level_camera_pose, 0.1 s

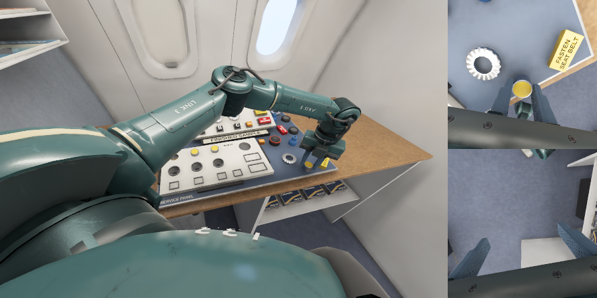R 482 271 -164, 1 100 1, -37 0 93, 110. L 305 415 340, 0 100 0, 85 -1 -52, 30. Base. Head 36 45. Camera 473, 0 71 71, 100 0 0
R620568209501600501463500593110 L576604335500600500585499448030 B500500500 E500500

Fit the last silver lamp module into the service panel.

L569600336500600500585500447000
